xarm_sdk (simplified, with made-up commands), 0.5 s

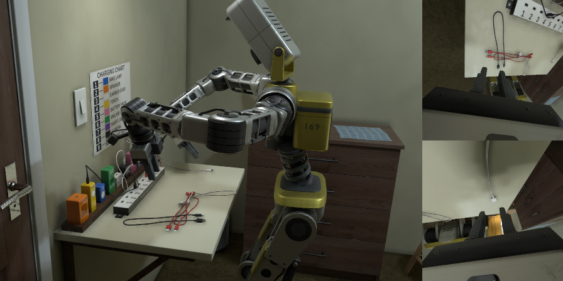R 389 -254 80, -61 -18 -77, 26 -96 2, 31. L 375 315 213, -11 -34 -93, 0 -94 35, 26. Base. Camera -22 1434 672, 19 -94 -29, -98 -21 3
right.set_servo_cartesian([389.3, -253.8, 80.1, 178.5, 39.7, 14.3])
right.set_gripper_position(238)
left.set_servo_cartesian([375.0, 315.4, 212.6, 159.7, 5.8, -2.1])
left.set_gripper_position(200)
base.move(0.0, 0.0, 0.0)

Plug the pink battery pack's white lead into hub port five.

right.set_servo_cartesian([363.9, -267.2, 37.2, 179.5, 47.8, 16.0])
left.set_servo_cartesian([374.9, 315.4, 212.2, 159.7, 5.8, -2.1])
base.move(-0.1, 0.0, 0.0)
